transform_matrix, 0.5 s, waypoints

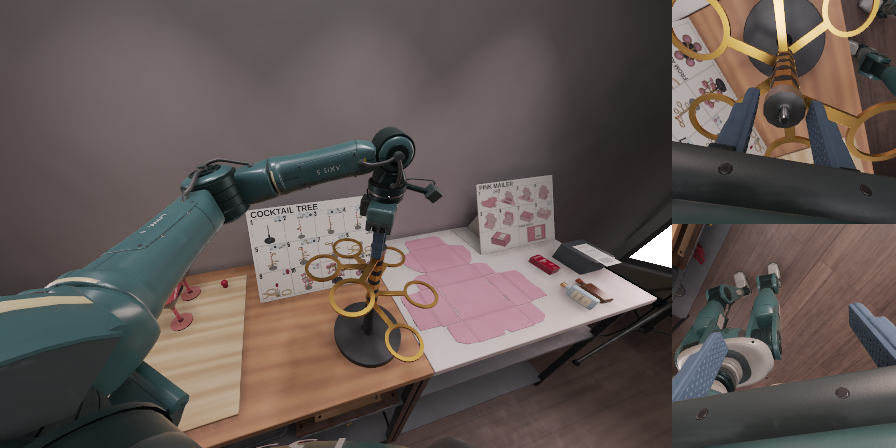R 215 -250 472, 0 0 -100, 0 -100 0, 110. L 492 113 345, 0 0 -100, -100 -9 0, 43. Base. Head 25 34. Camera 109 38 661, 75 35 -56, 43 -90 0
right matrix: 1.000 0.000 0.000 0.215 0.000 -1.000 0.000 -0.250 0.000 0.000 -1.000 0.472; gripper: 0.110
left matrix: 0.093 -0.996 0.003 0.492 -0.996 -0.093 -0.005 0.113 0.005 -0.003 -1.000 0.345; gripper: 0.043
base: 0.000 0.000 0.000
head: 0.440 0.600

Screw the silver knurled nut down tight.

right matrix: 1.000 0.000 0.000 0.215 0.000 -1.000 0.000 -0.250 0.000 0.000 -1.000 0.473
left matrix: 0.926 -0.377 0.005 0.492 -0.377 -0.926 -0.006 0.114 0.007 0.004 -1.000 0.344
